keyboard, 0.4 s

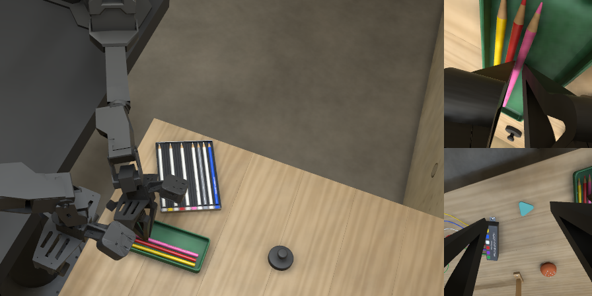R -153 1020 480, -3 100 -2, 36 3 93, 66. L -27 1192 613, 27 88 -38, 28 31 91, 9. Camera 1212, 9 81 58, 99 -11 0

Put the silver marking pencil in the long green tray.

L> d15 r35 w51 i3 e16 l3
